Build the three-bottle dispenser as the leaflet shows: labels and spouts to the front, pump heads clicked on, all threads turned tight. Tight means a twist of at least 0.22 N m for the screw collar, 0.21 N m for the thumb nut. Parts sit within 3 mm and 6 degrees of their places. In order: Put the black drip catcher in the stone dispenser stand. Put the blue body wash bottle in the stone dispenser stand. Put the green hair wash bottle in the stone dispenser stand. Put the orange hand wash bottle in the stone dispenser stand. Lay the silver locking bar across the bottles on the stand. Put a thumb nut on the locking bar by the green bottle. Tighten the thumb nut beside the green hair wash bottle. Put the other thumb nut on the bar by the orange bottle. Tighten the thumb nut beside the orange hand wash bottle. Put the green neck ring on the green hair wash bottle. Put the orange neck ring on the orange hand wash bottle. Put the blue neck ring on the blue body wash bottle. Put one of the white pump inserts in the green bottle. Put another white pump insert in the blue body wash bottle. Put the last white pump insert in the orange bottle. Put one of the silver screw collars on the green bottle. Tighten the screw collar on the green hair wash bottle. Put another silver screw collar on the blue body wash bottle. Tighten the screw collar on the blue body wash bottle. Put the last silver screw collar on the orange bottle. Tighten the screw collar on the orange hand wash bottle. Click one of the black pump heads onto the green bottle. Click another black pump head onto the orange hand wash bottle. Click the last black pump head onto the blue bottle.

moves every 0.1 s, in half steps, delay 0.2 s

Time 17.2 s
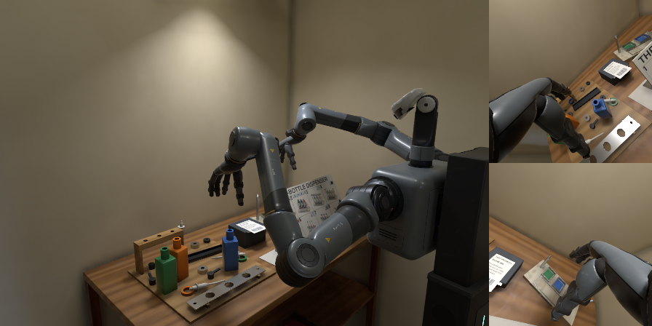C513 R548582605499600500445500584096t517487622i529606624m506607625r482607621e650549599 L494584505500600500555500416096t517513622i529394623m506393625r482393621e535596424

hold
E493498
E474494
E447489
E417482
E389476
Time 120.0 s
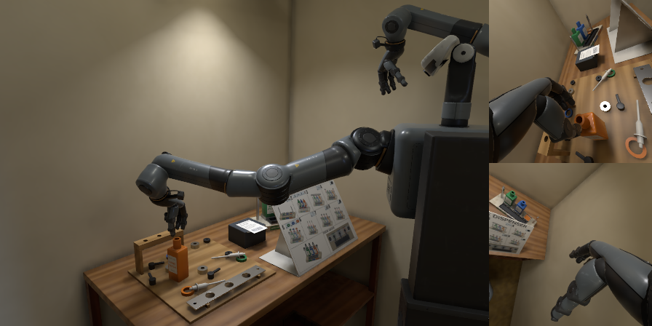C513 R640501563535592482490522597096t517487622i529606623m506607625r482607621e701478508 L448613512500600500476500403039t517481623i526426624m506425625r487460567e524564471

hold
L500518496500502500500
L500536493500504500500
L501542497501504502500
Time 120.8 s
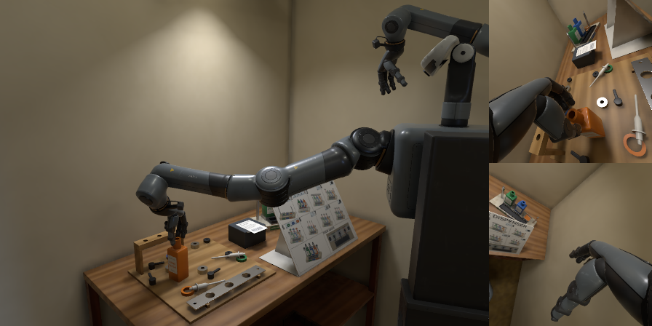C513 R640501563535592482490522597096t517487622i529606623m506607625r482607621e701478508 L447621511500600500474500403039t517481623i526426624m506425625r487460567e524567474

hold
hold
Lt500498500i500502500m500503500
Lt500492500i499507500m500508500
Lt500489500i499511500m500512500
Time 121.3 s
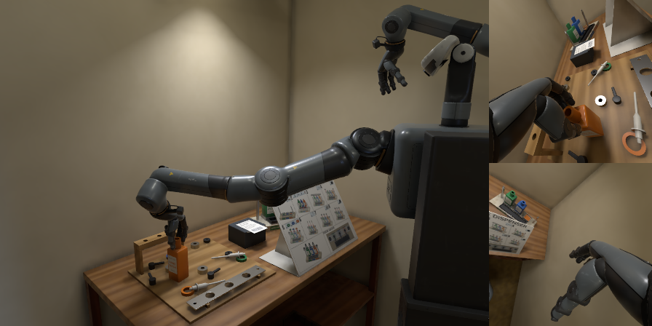C513 R640501563535592482490522597096t517487622i529606623m506607625r482607621e701478508 L447623511500600500474500404039t517481623i526426624m506425625r487460567e523567476

Lt500490500i499511500m500510500
Lt500498500i500504500m500505500
Lt501497499m500503498
Lt502482494i499508497m500509496r500500498
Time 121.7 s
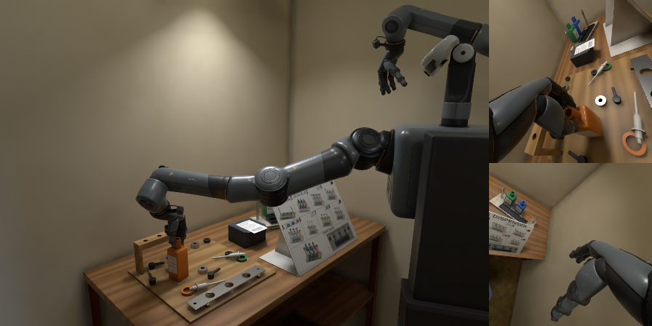C513 R640501563535592482490522597096t517487622i529606623m506607625r482607621e701478508 L447623511500600500474500404020t517472623i525435625m506435625r487460567e523567476

Lt504468488i499515495m500515493r500500497
Lt504466485i499517494m500517492r500500497
Lt504466485i499518493m500518492r500500497
Li498519493r500500497
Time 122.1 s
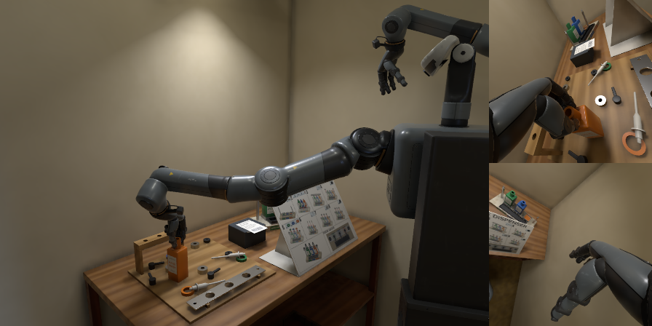C513 R640501563535592482490522597096t517487622i529606623m506607625r482607621e701478508 L447623511500600500474500404017t517470623i525436624m506437624r487460565e523567476

Lm500519491r500500497
Lt505468486i499518493r500500497
Lt504471488i499516494m500517492
L502496499t504473489i499515495m500516493r500499497
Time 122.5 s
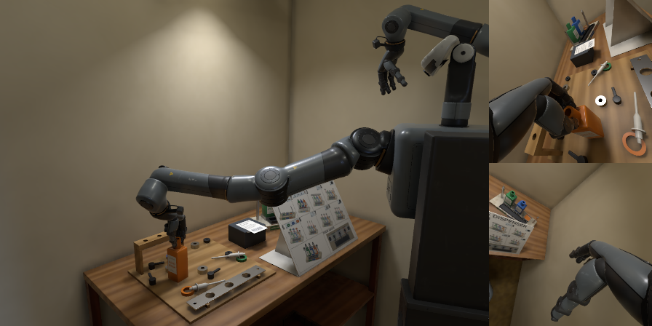C513 R640501563535592482490522597096t517487622i529606623m506607625r482607621e701478508 L447623511500600500474500404016t516469623i525437624m506437625r487460561e523567476

L502492499t504474490i499514495m500515493
L501474502500498500500t504475491m500515494
L504456507500496500500t503476491m500514494r500499499e503488472
L525450527500492500500i499513496
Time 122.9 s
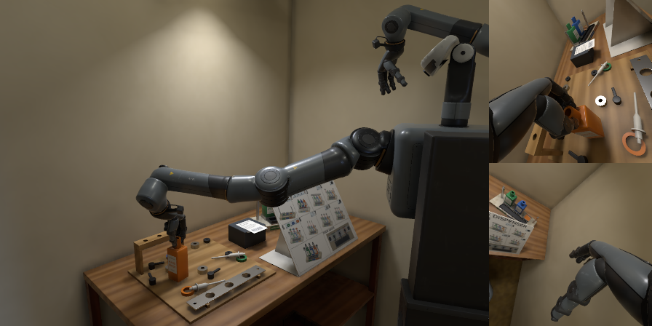C513 R640501563535592482490522597096t517487622i529606623m506607625r482607621e701478508 L447623511500600500474500404016t516470623i525437624m506437625r487459558e524567475

L547452551500488500500t503476491r500499499
L564458566500486500500
L570466576502486499500t503477492e532546472
L571472580502486499500e528548489
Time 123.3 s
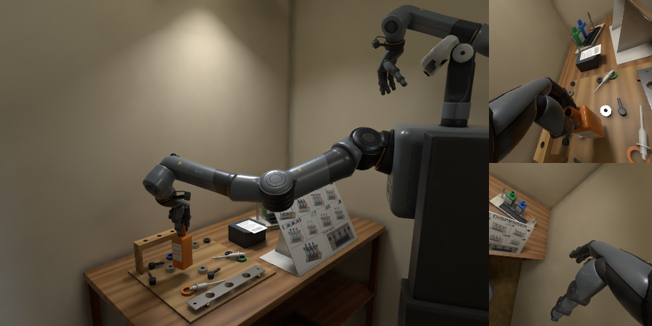C513 R640501563535592482490522597096t517487622i529606623m506607625r482607621e701478508 L453613517500600500479500402017t517470623i525436624m506437625r486458557e527568465

L568474580502486499500
L570474579502486499500
L572474578502486499500
L572472578500488500500
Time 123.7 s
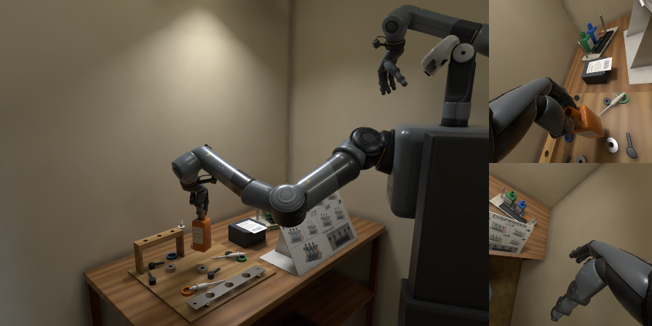C513 R640501563535592482490522597096t517487622i529606623m506607625r482607621e701478508 L468606534500600500490500400017t517470623i525437624m506437625r486457556e533576460

L572472578500486500500
L570472579502486499500
L569474577502486499500
L570474576502486499500
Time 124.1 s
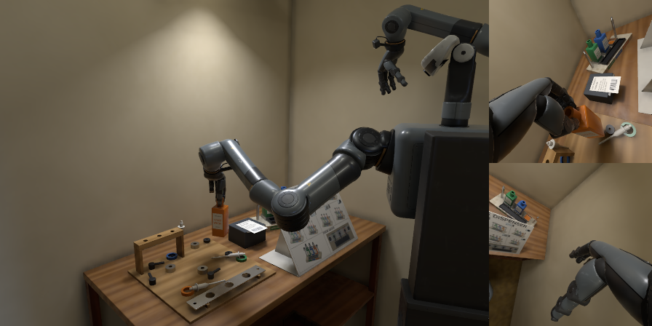C513 R640501563535592482490522597096t517487622i529606623m506607625r482607621e701478508 L484601551500600500501500400017t517470623i525437624m506437625r486457556e535579461

L572472578503486501500
L572472578501486502500
L572472578500486500500
L570472579502486499500e474484552
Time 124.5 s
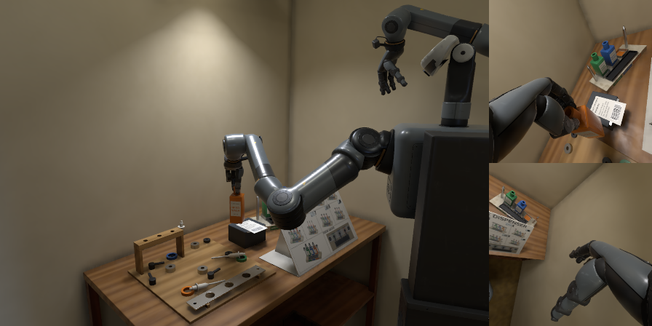C513 R640501563535592482490522597096t517487622i529606623m506607625r482607621e701478508 L500595569501600502511501401017t517470623i525437624m506437625r486457556e532580467

L570472579502486499500
L570474576503488501500
L572472578503486501500
L572472578500486500500
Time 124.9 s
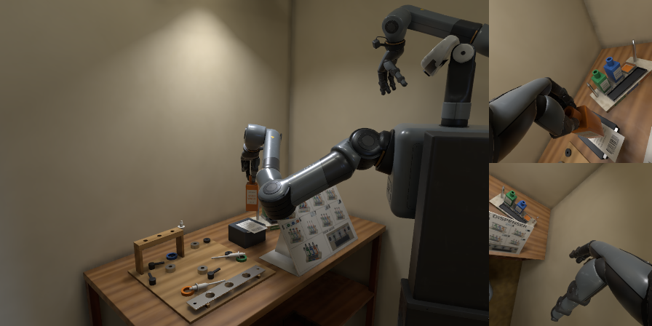C513 R640501563535592482490522597096t517487622i529606623m506607625r482607621e701478508 L516590586501600501522501402017t517470623i525437624m506437625r486457556e527576479

L572472578502486499500
L572472578503486501500e488452584
L572472578503486501500e492440586
L574470578503486501500
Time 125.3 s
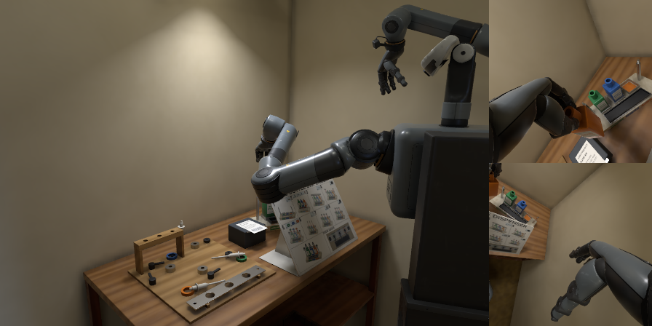C513 R640501563535592482490522597096t517487622i529606623m506607625r482607621e701478508 L532584603501600502532502405017t517470623i525437624m506437625r486457556e523570496

L572472575503488501500
L566474569502490499500
L559476562502490499500
L554480558503490498500
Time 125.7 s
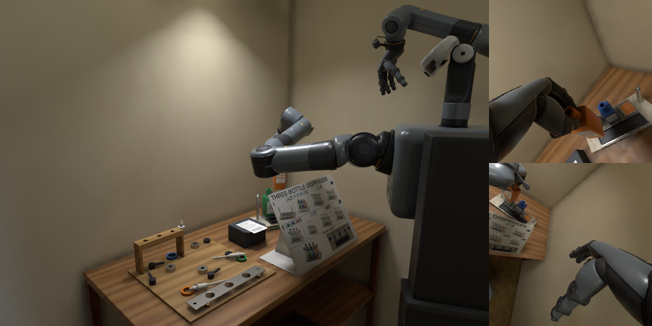C513 R640501563535592482490522597096t517487622i529606623m506607625r482607621e701478508 L548579620500600502541502409017t517470623i525437624m506437625r486457556e522556516

L551486557503490498500e536506574
L554494558502490499500e548544581
L556526554502490499500
L546564546503488501500
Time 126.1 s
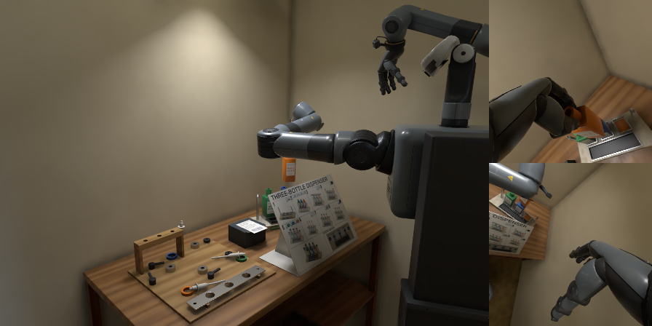C513 R640501563535592483490522597096t517487622i529606623m506607625r482607621e701478508 L559575633500600503549503413017t517470623i525437624m506437625r486457556e528547532

L533590533501488502500
L521602518502488499500
L509604506502488499500
L503602501503488501500
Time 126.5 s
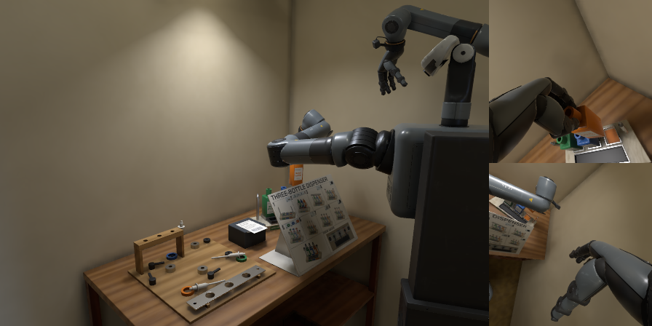C513 R641501563535592482490522597096t517487622i529606623m506607625r482607621e701478508 L569587643499600503557503418017t517470623i525437624m506437625r486457556e538558544

L502584499503490501500e511532498
L502562499500494500500e507518500
L500534500
hold
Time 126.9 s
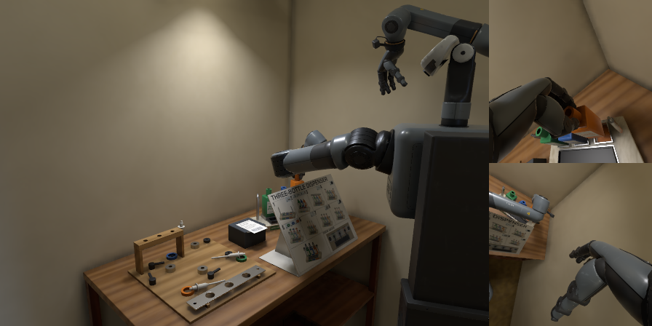C513 R640501563535592482490522597096t517487622i529606623m506607625r482607621e701478508 L570608644500600504564503423017t517470623i525437624m506437625r486457556e542567544

hold
hold
hold
hold
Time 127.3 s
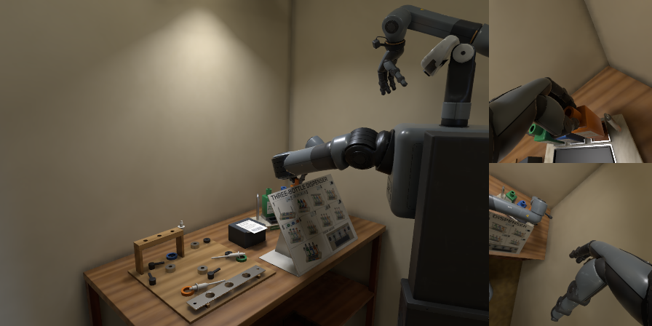C513 R640501563535592482490522597096t517487622i529606623m506607625r482607621e701478508 L570612644500600504565503424017t517470623i525437624m506437625r486457556e542569544

L504510500
L506518498499502498500
L504518500499504498500
L502510499
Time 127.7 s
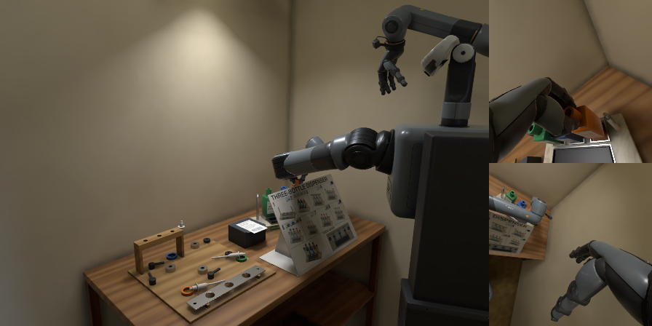C513 R640501563535592482490522597096t517487622i529606623m506607625r482607621e701478508 L571614644500600503565503424017t517470623i525437624m506437625r486457556e542569544

L502510499
L502512499
L500508500
hold
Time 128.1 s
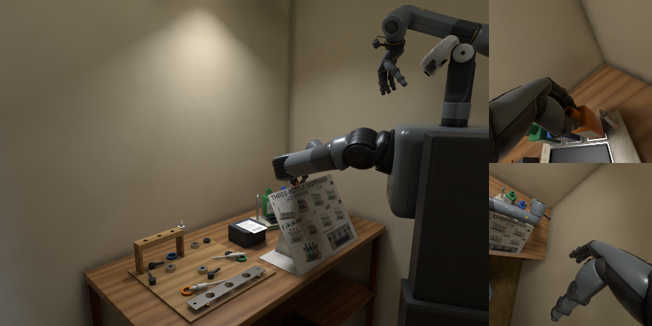C513 R640501563535592482490522597096t517487622i529606623m506607625r482607621e701478508 L571617644500600503564502423017t517470623i525437624m506437625r486457556e542570544

hold
hold
L502510499
L502518499
L500514500
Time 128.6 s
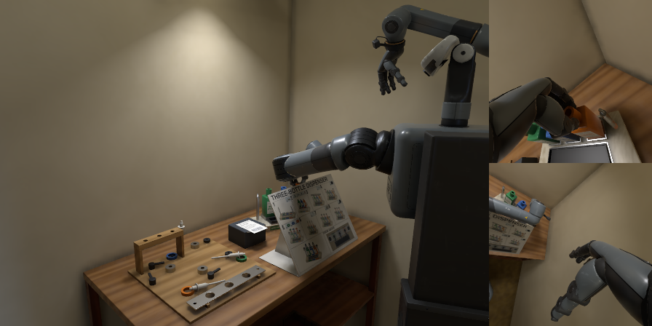C513 R640501563535592482490522597096t517487622i529606623m506607625r482607621e701478508 L571618644501600503564502423017t517470623i525437624m506437625r486457556e543571544

L500506500
hold
hold
hold
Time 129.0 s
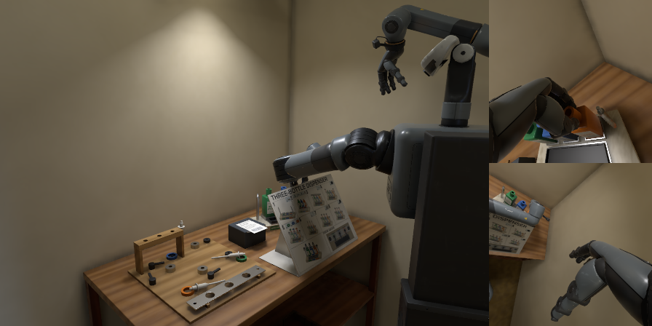C513 R640501563535592482490522597096t517487622i529606623m506607625r482607621e701478508 L571621644501600503564502423017t517470623i525437624m506437625r486457556e543572543

Lt501482494i499510497m500510496
Lt500494499i500503499m500503499
Lt500501500i500499500m500499500
Lt500501500i500499500m500499500
L500502500t500501500i500498500m500498500
Lt500502500i500498500m500498500
Lt500506500i501495500m500494500r500501502
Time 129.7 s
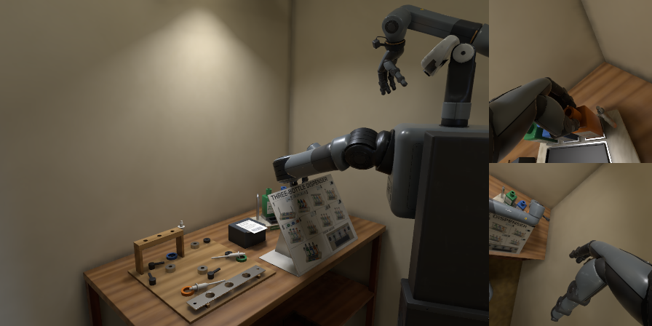C513 R640501563535592482490522597096t517487622i529606623m506607625r482607621e701478508 L571621644501600503564502423021t516472623i525435625m506435625r486457556e543572543

Lt500507500i501492500m500491499r500501505
Lt500505500i500495500m500494499r500502506
Lm500498500r500502506
L500496500r500501505
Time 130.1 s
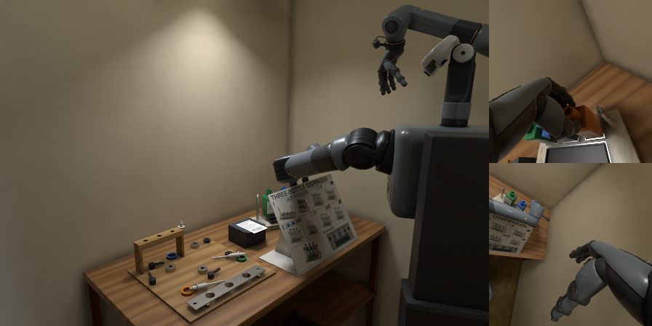C513 R640501563535592482490522597096t517487622i529606623m506607625r482607621e701478508 L571621644501600503564502423031t516477623i526429625m506429625r487458558e543572543

L500488500r500500504
L500478500
L500470500
L502466499
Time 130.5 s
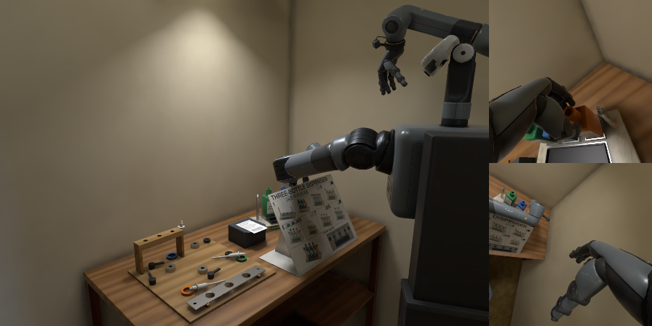C513 R640501563535592482490522597096t517487622i529606623m506607625r482607621e701478508 L571620644501600503564502423036t516479623i526427625m506427625r487460565e543572543

L502470499
L499478498
L500486500
hold
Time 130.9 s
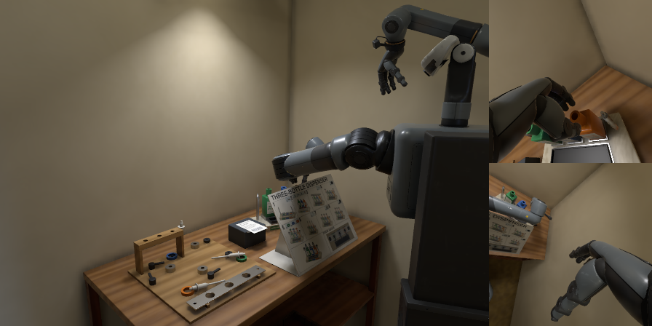C513 R640501563535592482490522597096t517487622i529606623m506607625r482607621e701478508 L571613644501600503564502423036t516479623i526427625m506427625r487460566e542570544

hold
hold
R500496500 L500496500e497490499
R500486500e500486500 L500486500e497480499
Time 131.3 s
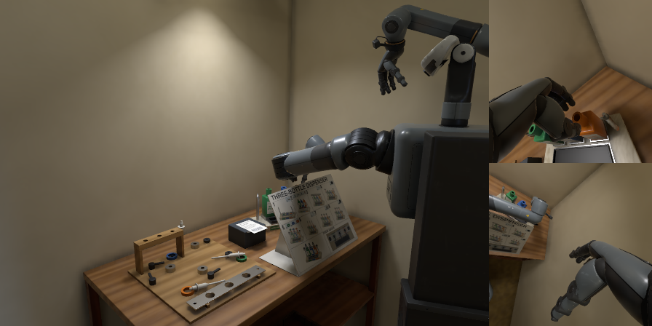C513 R640501563535592482490522597096t517487622i529606623m506607625r482607621e701478508 L571612644500600503564502423036t516479623i526427625m506427625r487460566e542569544

R502472499e500472500 L500472500e500470500
R501460497e500462500 L501460497e500462500
R501448497e496456498 L501448497e498456501
R502450499e496458498 L501450497e500456500
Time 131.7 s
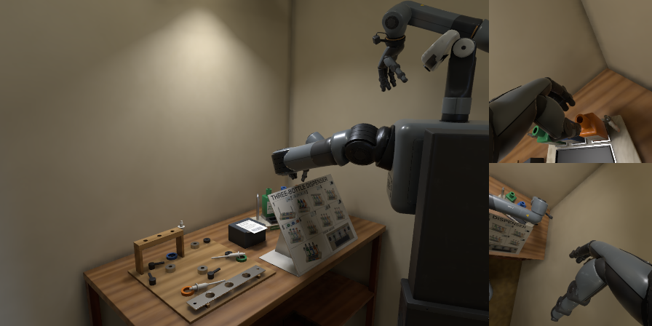C513 R640496563535592482490523597096t517487622i529606623m506607625r482607621e701475508 L571607644500600503564502423036t516479623i526427625m506427625r487460566e542565544

R500458500e498460501 L500458500e500460500
R500460500e498460501 L498460501e500460500
R500458500e500460500 L500460500e500460500
R500462500e500460500 L500462500e500460500
